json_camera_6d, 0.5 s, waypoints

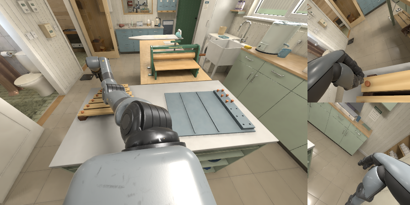R 540 236 114, 0 71 70, 99 -8 9, 96, tips 17 -13 122, 29 106 123, 6 107 125, -18 107 121. L -426 -183 860, 1 71 70, 52 59 -61, 0, tips 16 -41 123, 24 -52 125, 6 -50 124, -14 -43 55. Base. Head 83 45. Camera 588, 0 -71 -70
{"right": {"position": [0.540, 0.236, 0.114], "rotation": [-0.120, -0.699, 0.705, 0.993, -0.084, 0.086], "gripper": 0.096, "thumb": [0.017, -0.013, 0.122], "index": [0.029, 0.106, 0.123], "middle": [0.006, 0.107, 0.125], "ring": [-0.018, 0.107, 0.121]}, "left": {"position": [-0.426, -0.183, 0.860], "rotation": [0.854, -0.370, 0.366, 0.520, 0.594, -0.613], "gripper": 0.000, "thumb": [0.016, -0.041, 0.123], "index": [0.024, -0.052, 0.125], "middle": [0.006, -0.050, 0.124], "ring": [-0.014, -0.043, 0.055]}, "base": [0.000, 0.000, 0.000], "head": [1.451, 0.781]}

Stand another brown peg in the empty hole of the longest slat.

{"right": {"position": [0.540, 0.236, 0.115], "rotation": [-0.120, -0.699, 0.705, 0.993, -0.084, 0.086], "gripper": 0.096, "thumb": [0.017, -0.013, 0.122], "index": [0.029, 0.106, 0.124], "middle": [0.006, 0.107, 0.125], "ring": [-0.018, 0.107, 0.121]}, "left": {"position": [-0.426, -0.183, 0.861], "rotation": [0.854, -0.370, 0.366, 0.520, 0.594, -0.614], "gripper": 0.001, "thumb": [0.016, -0.043, 0.122], "index": [0.024, -0.050, 0.125], "middle": [0.006, -0.049, 0.123], "ring": [-0.014, -0.041, 0.060]}, "base": [0.054, 0.000, 0.005], "head": [1.450, 0.781]}
